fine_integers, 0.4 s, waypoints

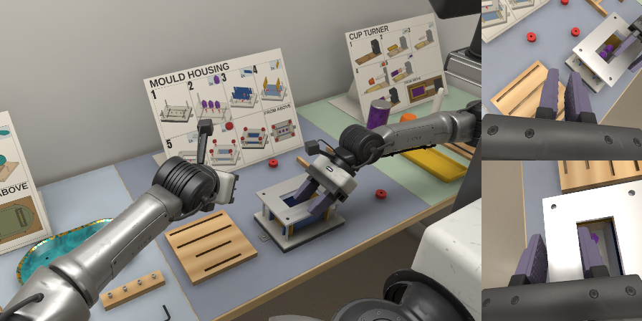R 423 1 98, -1 77 -64, 100 1 0, 39. L 478 181 194, 50 -64 -58, -79 -62 0, 12. Base. Camera -74 454 693, 70 -40 -59, -50 -86 -1
42324,122,9760,-16935,-17024,-7920,3865,47837,18077,19423,22300,-10876,11523,1196,0,0,0

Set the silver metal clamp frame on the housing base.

42367,55,9235,-16939,-17050,-7955,2872,47853,18076,19431,22300,-10877,11526,1196,-1,4,0
